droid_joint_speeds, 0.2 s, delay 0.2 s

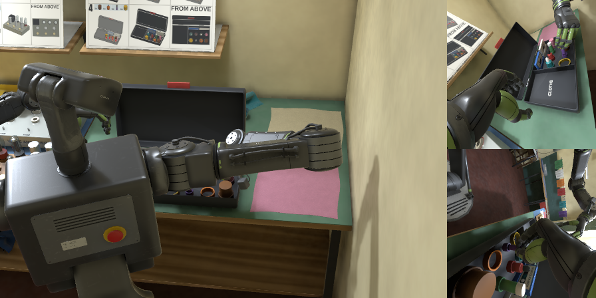R joints 70 108 -101 135 129 -32 -119, 272 -284 883, 52 14 -85, -13 99 8, 3, tips 14 36 124, 20 50 124, 3 58 126, -12 49 122, -28 51 110. L joints 87 30 -85 101 97 -48 -12, 449 -45 991, 2 -17 -98, -19 97 -17, 55, tips 15 -12 124, 21 -82 125, 4 -82 126, -13 -82 122, -28 -85 109. Torso joints 399. Base. Camera -879 -81 1953, 75 -20 -63, -29 -96 -4

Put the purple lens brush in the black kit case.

[-0.01, -0.03, -0.04, -0.02, 0.00, 0.04, -0.03, 1.00, 0.000, 0.000, 0.000, 0.000, 0.000, 0.000, 0.000, 0.000, 0.000, 0.000, 0.000, 0.000, 0.000, 0.000, 0.000, 0.00, 0.00, 0.00, 0.00, 0.00, 0.00, 0.00, 0.42, 0.000, 0.000, 0.000, 0.000, 0.000, 0.000, 0.000, 0.000, 0.000, 0.000, 0.000, 0.000, 0.000, 0.000, 0.000, 0.000, 0.000, 0.000, 0.00]
